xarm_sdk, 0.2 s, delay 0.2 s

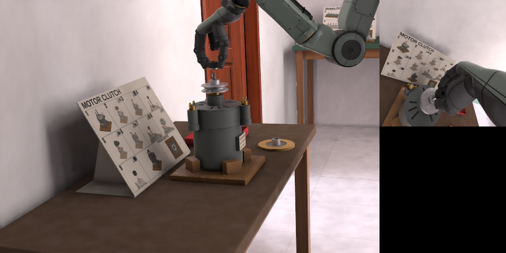R 476 326 332, 0 1 -100, 100 -1 0, 29, tips 20 31 148, 31 79 150, 7 79 149, -14 51 68. Camera -480 1599 539, 62 -75 -24, -78 -63 -7
arm.set_servo_cartesian([475.7, 326.0, 331.5, 179.9, -0.3, 89.6])
arm.set_gripper_position(216)
arm.move_thumb(19.8, 30.5, 148.5)
arm.move_index(30.8, 78.7, 149.8)
arm.move_middle(7.5, 79.1, 149.5)
arm.move_ring(-13.5, 50.9, 67.6)

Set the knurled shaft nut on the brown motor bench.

arm.set_servo_cartesian([487.5, 273.4, 324.0, 180.2, -0.1, 89.6])
arm.set_gripper_position(104)
arm.move_thumb(21.0, 52.0, 142.5)
arm.move_index(29.7, 67.6, 146.7)
arm.move_middle(7.2, 68.0, 145.4)
arm.move_ring(-13.5, 51.8, 67.6)
